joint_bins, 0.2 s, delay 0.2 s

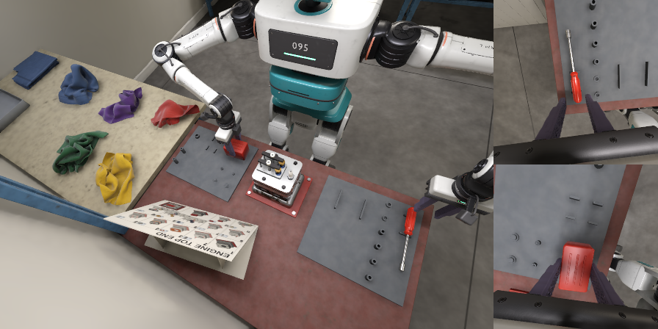R joints 76 52 -97 125 -107 81 -20, 344 -192 48, 0 0 -100, -100 -9 0, 60. L joints 77 94 -84 107 89 -83 -165, 342 507 122, 0 0 -100, 5 -100 0, 44. Torso joints 378. Base. Camera 724 209 866, -35 -34 -88, -47 87 -15

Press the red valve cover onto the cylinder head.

133 129 132 131 134 133 129 79 128 128 128 128 128 128 128 87 128 128 128 128
